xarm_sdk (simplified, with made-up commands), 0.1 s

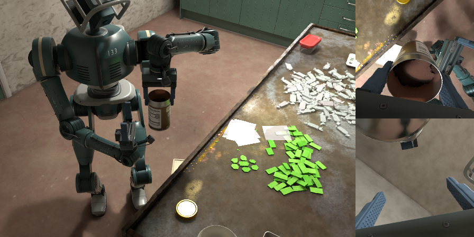R 432 85 305, -1 0 100, -98 18 -1, 110. L 449 203 364, -1 -1 -100, -14 -99 1, 76. Camera 1391 68 1060, -76 16 -63, 19 98 2
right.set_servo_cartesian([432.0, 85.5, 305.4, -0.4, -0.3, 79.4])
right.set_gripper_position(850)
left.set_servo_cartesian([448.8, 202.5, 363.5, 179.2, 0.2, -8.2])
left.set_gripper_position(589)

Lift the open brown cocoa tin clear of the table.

right.set_servo_cartesian([431.8, 85.4, 305.7, -0.6, -0.2, 79.4])
left.set_servo_cartesian([448.7, 202.4, 364.6, 179.2, 0.2, -8.2])
left.set_gripper_position(515)
